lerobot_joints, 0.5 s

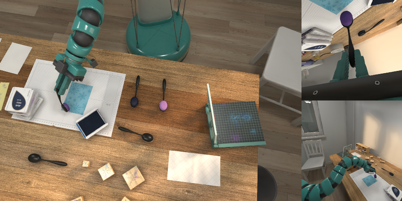R joints -5 10 36 23 28 -27 -127, 702 -555 144, 53 -64 -56, 80 59 9, 14. Torso joints 577. Camera 1060 -291 848, -33 7 -94, 22 98 -1
{"j1.pos": -4.7, "j2.pos": 9.6, "j3.pos": 35.8, "j4.pos": 22.7, "j5.pos": 28.3, "j6.pos": -27.3, "j7.pos": -127.3, "grip.pos": 13, "t1.pos": 576.9}

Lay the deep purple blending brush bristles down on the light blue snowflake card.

{"j1.pos": 0.3, "j2.pos": 10.2, "j3.pos": 30.6, "j4.pos": 23.5, "j5.pos": 19.8, "j6.pos": -27.8, "j7.pos": -136.0, "grip.pos": 9, "t1.pos": 576.9}
